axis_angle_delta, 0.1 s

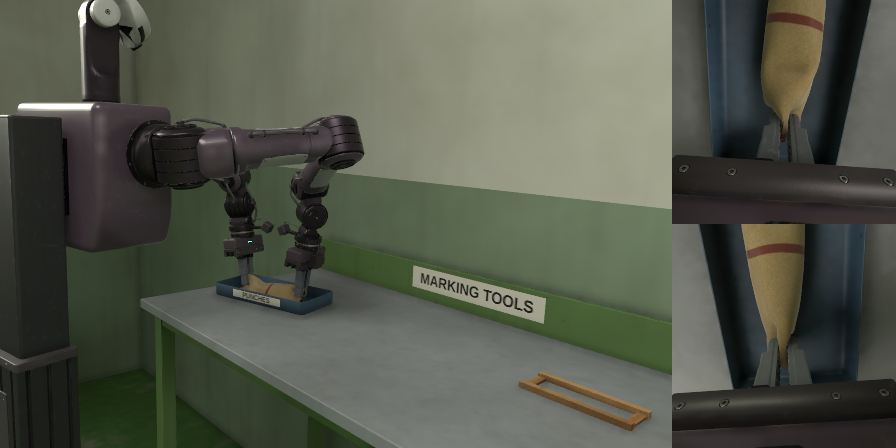R 514 -138 920, -1 14 -99, 100 6 0, 8. L 506 47 920, 1 -14 -99, -100 -5 0, 7. Base. Camera -598 -1065 1326, 79 59 -15, 60 -80 3

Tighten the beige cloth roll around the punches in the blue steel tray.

right position: 0.4 -0.2 -0.9; rotation: -0.23 0.93 0.28 0.1; gripper: 0.5
left position: 0.4 0.2 -0.9; rotation: -0.89 0.38 -0.26 0.1; gripper: 0.5
base: 0.0 0.0 0.0
